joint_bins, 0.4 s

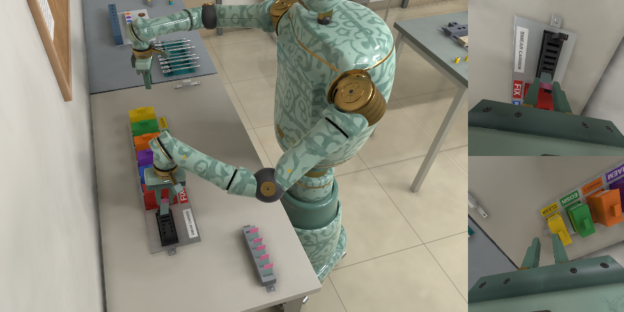R joints 74 50 -62 81 116 -121 83, 535 -360 180, 0 0 -100, 26 97 0, 24. L joints 55 12 -41 74 79 -126 -11, 571 137 100, 13 1 -99, 99 -1 13, 25. Torso joints 368. Base. Camera 591 909 1039, -21 -67 -71, -96 29 0

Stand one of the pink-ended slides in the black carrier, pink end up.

128 128 128 128 128 128 128 56 139 118 129 96 133 128 118 50 128 128 128 128
